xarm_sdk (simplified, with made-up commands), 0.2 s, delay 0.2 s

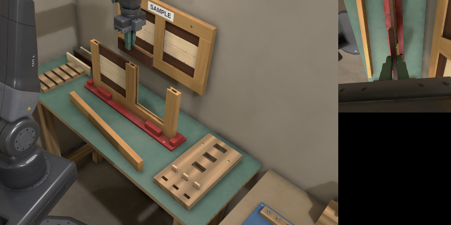R 546 -124 322, 0 0 -100, 94 -33 0, 9. Base. Camera -413 -644 973, 70 25 -66, 40 -91 8
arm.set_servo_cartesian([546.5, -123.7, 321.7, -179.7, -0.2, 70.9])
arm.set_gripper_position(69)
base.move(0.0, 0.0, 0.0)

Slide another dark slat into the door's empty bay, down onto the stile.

arm.set_servo_cartesian([520.7, -204.6, 299.9, -179.8, 0.2, 70.9])
arm.set_gripper_position(0)
base.move(-0.2, -0.1, 0.0)
